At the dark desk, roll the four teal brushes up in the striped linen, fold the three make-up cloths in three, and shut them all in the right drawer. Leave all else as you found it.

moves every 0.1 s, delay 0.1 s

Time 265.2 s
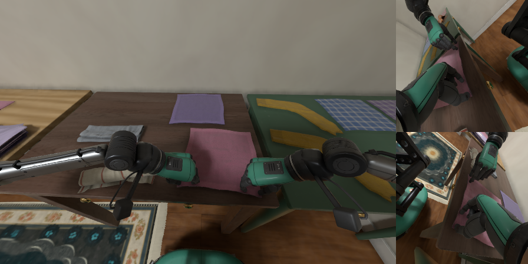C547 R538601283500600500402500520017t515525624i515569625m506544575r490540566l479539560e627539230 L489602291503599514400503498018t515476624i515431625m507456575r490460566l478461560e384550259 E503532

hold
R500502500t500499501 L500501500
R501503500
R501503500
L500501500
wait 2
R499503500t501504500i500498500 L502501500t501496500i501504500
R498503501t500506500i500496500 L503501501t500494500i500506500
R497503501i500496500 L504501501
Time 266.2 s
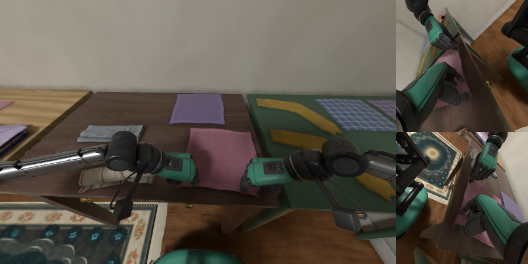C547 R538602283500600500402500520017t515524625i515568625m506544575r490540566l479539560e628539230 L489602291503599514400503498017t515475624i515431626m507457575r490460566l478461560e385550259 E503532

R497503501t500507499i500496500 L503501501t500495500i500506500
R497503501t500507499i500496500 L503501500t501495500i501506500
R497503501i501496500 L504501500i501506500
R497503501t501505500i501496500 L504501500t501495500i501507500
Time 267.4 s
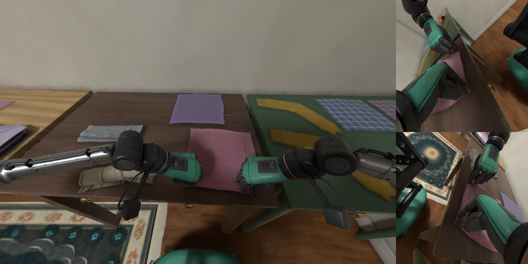C547 R535601284500600500402500520000t515537625i516555626m506544575r490540566l479539560e627540233 L492602291502599514400503498000t515464626i516447626m507456575r490460566l478461560e387552262 E503532

Rt501506498i501495498 Lt502484495i503515494m500500497
Rt501511497i502491497m500500498r500500498l500500498 Lt501485495m500500497r500500497l501500497
Rt501515495i502487495m500500497r500500497 Lm500500497r500500497
Rt501516495i502485495m500500497l501500497 Lm500500497l500500498
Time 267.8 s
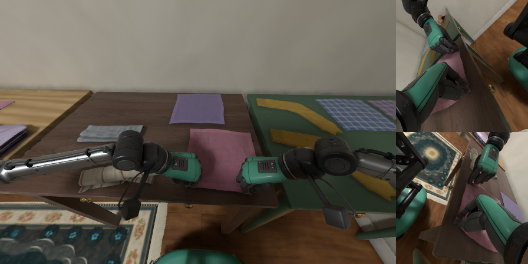C547 R535601284500600500402500520000t515538625i516554626m506544574r490540565l478539559e627540233 L493602291503599514400503498000t516463625i519448626m507456571r490460562l479461556e387552262 E503532

Rm500500497r500500497 Lm500500497r500500497l500500498
Rm500500497r500500497l501501497 Lm500500497l500500498
Rm500500497r500500497 Lm500500497r500500497l500499498
Rm500500497r500500497l500500498 Lm500500497l500499498
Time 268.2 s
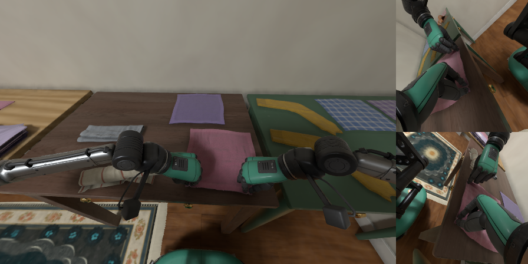C547 R535601284500600500402500520000t515538625i516553626m506544570r490540562l479540556e627540233 L493602291503599514400503498000t516463625i519447626m507456567r491460559l479461554e387552262 E503532

Rm500500497r500500497l500500498 Lm500500497r499499498
Rm500500497l500500498 Lm500499498l500499499
R501502500499500500500m500500497r500501497l500501498 L500500500499500500500m500499498l500499499
R502499500497499500500m500500497l500501498 L499496501497500500500m500499499r500499499
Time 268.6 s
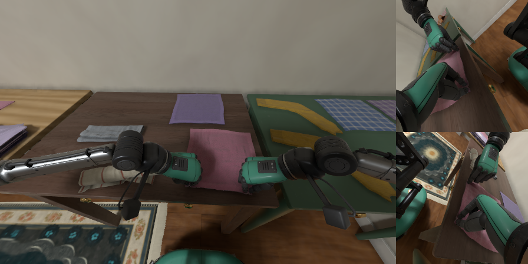C547 R535601284500600500402500520000t515538625i516553626m506544566r490540559l479540553e627540233 L493602291503599514400503498000t516463625i519447626m507456563r490459557l479459552e387552262 E503532

R503496500496499500500 L498493501496500501500l500499499
R503493500496498501500m500501498r500501499l500501499 L497492501496501502500r500498499
R503491500496498501500e500494502 L497491501496501502500
R503491501496498501500r499502499 L497491501496501501500
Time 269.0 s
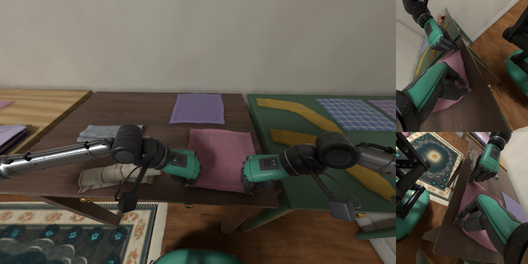C547 R536599284499600495402500518000t515538625i516553626m506544563r490541557l478542551e626540234 L492599291501600509400501499000t516463625i519447626m507455563r490458556l478458551e387551263 E503532

R502493501497499500500 L498493500497501501500
R501497500 L499497500
hold
hold
